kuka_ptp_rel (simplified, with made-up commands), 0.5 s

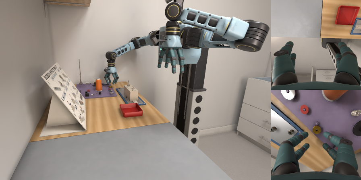R joints 55 76 -76 107 -104 73 -105, 411 -370 57, 0 0 -100, 72 -69 0, 37, tips 19 -27 131, 19 27 131, -19 27 131, -19 -26 131. L joints 97 103 -75 137 -75 106 -54, 285 360 293, 0 0 -100, 0 -100 0, 112, tips 19 66 131, 19 -66 131, -19 -66 131, -19 66 131. Torso joints 752. Base. Camera 658 1001 406, -30 -91 -29, -95 31 2

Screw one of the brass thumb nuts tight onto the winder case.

R: PTP_REL {A1 -1.52, A2 -1.79, A3 -0.95, A4 -2.45, A5 -1.69, A6 -2.50, A7 -0.13}
R: GRIP(37.8)
